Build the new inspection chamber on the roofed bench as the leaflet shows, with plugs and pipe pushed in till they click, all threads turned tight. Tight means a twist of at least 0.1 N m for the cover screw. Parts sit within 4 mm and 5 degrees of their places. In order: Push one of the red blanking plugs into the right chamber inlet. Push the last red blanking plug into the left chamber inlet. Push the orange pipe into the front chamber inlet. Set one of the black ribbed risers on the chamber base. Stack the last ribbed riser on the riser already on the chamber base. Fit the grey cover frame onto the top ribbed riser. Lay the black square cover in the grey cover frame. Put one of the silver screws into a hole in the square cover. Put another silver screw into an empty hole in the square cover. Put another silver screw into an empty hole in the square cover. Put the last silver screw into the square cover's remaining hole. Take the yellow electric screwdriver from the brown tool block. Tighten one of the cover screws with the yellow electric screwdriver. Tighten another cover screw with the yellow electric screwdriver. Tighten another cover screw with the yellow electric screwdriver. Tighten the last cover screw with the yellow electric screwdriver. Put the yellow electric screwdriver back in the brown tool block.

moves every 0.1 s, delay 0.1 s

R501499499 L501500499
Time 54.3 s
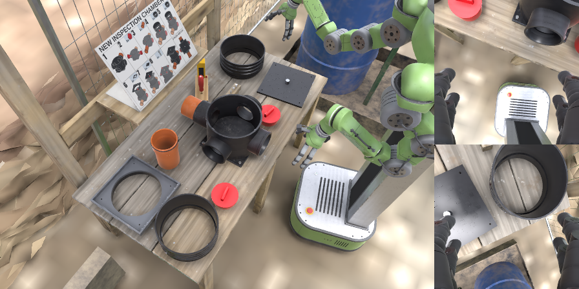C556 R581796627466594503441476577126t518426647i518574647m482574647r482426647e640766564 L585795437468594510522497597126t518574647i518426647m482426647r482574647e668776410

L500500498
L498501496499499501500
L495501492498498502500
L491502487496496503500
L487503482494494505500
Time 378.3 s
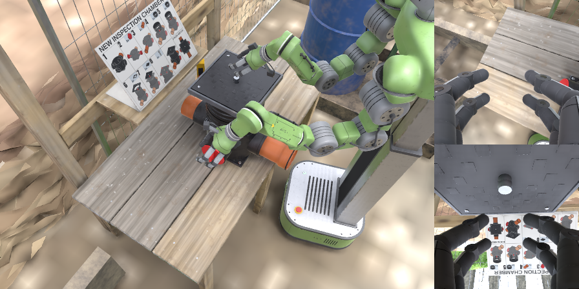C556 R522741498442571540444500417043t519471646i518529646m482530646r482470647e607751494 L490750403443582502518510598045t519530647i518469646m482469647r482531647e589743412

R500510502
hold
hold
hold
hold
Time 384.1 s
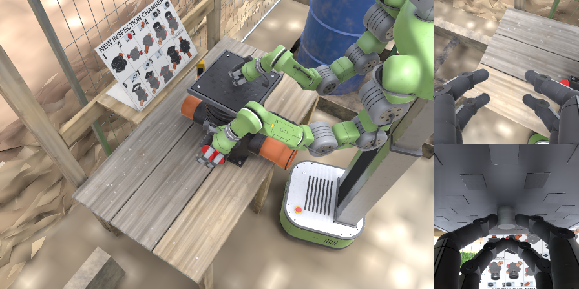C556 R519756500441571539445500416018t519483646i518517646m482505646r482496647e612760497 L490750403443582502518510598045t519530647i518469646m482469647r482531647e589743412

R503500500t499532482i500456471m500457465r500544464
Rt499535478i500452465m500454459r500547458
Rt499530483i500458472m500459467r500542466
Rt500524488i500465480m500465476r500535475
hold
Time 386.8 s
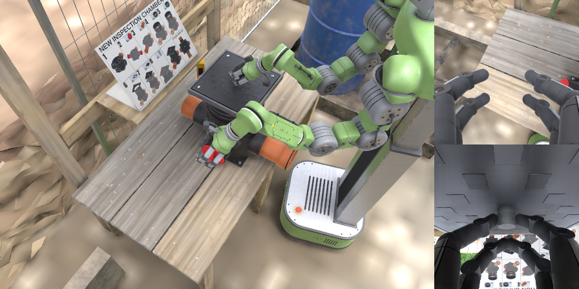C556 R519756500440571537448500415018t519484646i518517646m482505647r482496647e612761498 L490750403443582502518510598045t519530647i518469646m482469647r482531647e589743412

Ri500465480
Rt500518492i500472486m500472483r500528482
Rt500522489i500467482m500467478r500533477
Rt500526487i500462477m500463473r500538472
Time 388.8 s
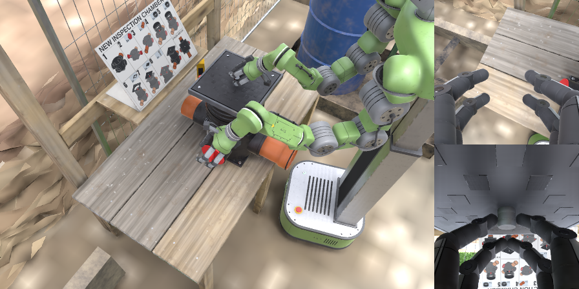C556 R520756500439571535450500414023t519481646i518520647m482508647r482493647e613762498 L491750403443582502518510598045t519530647i518469646m482469647r482531647e589743412

Rt500489500i500511499m500517499r500483499
R501499500t500486500i500513500m500521500r500478500
Rt500491500i500508500
Rt500497500i500502500
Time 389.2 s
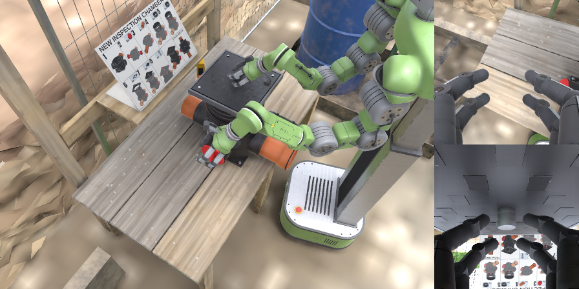C556 R519756500439571535450500414045t519469646i518531646m482524646r482477647e613762498 L490750403443582502518510598045t519530647i518469646m482469647r482531647e589743412

Rt500502500i500498500
R502498501
R503490500
R505479499
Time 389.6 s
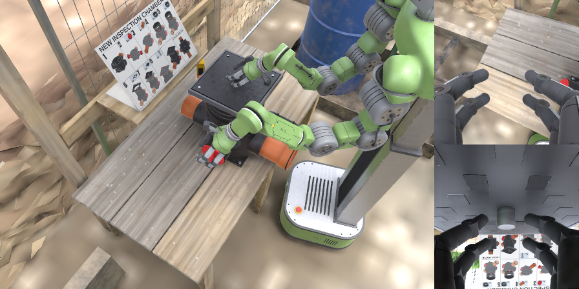C556 R520756500439571536450500414044t519470646i518530646m482530646r482470647e613762498 L490750403443582502518510598045t519530647i518469646m482469647r482531647e589743412

R508470496
R511465495
R514462493
R517460492e491478489
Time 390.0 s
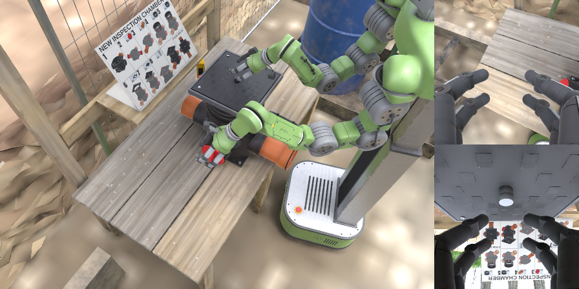C556 R523743498439571535450500414044t519470646i518530646m482530646r482470647e610757496 L490750403443582502518510598045t519530647i518469646m482469647r482531647e589743412

R518460492
R517464492
R513472494
R509480496
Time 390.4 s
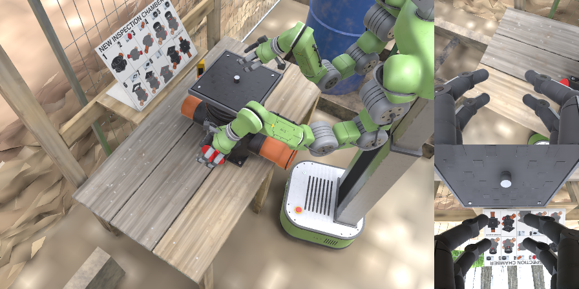C556 R529728495439571535450500414044t519470646i518530646m482530646r482470647e608747492 L490750403443582502518510598045t519530647i518469646m482469647r482531647e589743412

R505490498
R503497500
Re505494503
Re505495503
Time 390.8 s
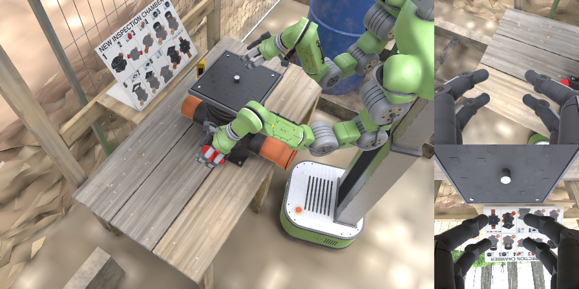C556 R531724494439571535450500414044t519470646i518530646m482530646r482470647e608743491 L490750403443582502518510598045t519530647i518469646m482469647r482531647e589743412

R502499501
hold
hold
hold
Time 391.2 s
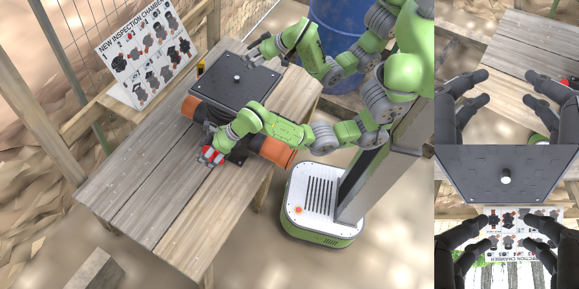C556 R531724494439571535450500414044t519470646i518530646m482530646r482470647e610742491 L491750403443582502518510598045t519530647i518469646m482469647r482531647e589742412

hold
hold
hold
hold
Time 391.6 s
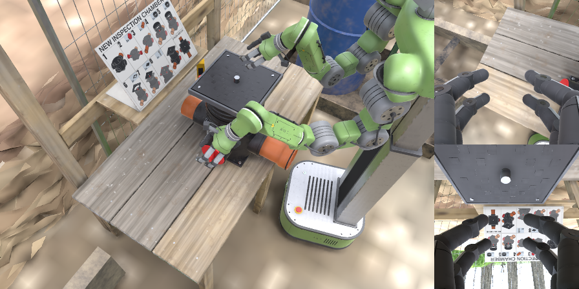C556 R531724494439571535450500414044t519470646i518530646m482530646r482470647e609742491 L490750403443582502518510598045t519530647i518469646m482469647r482531647e589742412

hold
hold
hold
hold
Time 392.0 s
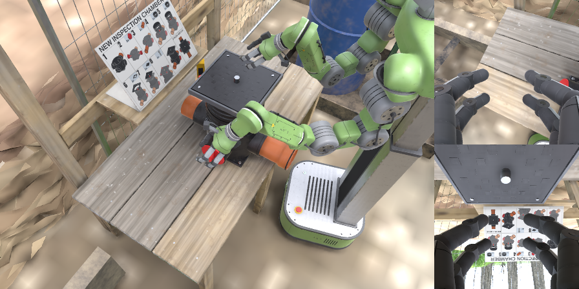C556 R531724494439571535450500414044t519470646i518530646m482530646r482470647e609742491 L490750403443582502518510598045t519530647i518469646m482469647r482531647e589742412

done
